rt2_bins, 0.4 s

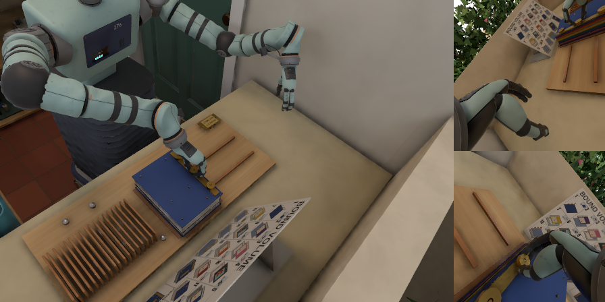R 594 -137 99, 0 0 -100, 100 8 0, 16, tips 11 24 104, 20 53 105, 6 52 105. L 667 228 168, 0 0 -100, -73 68 0, 60, tips 13 -3 104, 18 -76 105, 4 -76 105. Base. Camera 913 -549 858, -30 55 -78, 81 58 10

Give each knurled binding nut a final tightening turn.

0 128 128 127 128 126 112 252 128 128 128 128 128 128 128 128 128 128 128 128 128 128 128 66 128 128 128 128 128 128 128 128 128 128 128 128
